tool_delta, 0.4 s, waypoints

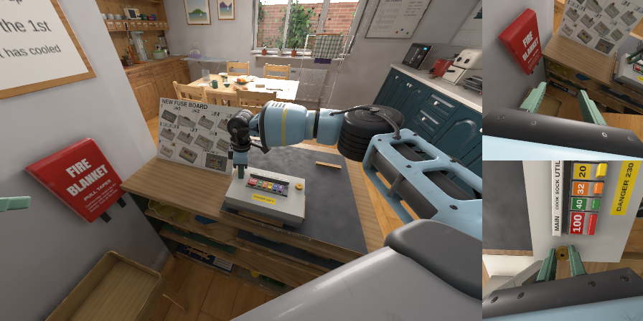R 0 437 447, 0 100 0, -6 0 -100, 23. L -415 231 167, 6 74 66, 100 0 -9, 62. Base. Head -20 40. Camera 531, 0 64 77, 100 0 0

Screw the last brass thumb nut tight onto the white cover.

R500500500500500511477 L500500500 B500500500 E501500
